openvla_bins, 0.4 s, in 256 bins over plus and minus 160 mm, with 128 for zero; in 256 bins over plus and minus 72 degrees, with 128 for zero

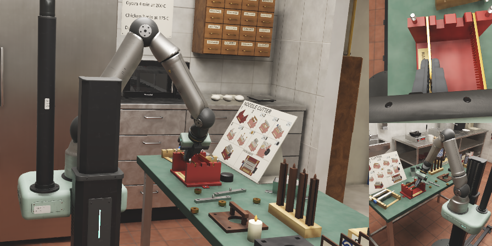R 12 131 1863, -26 66 70, 94 0 34, 3. Camera 1407, 7 -98 -18

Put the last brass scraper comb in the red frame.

128 128 128 128 128 128 52
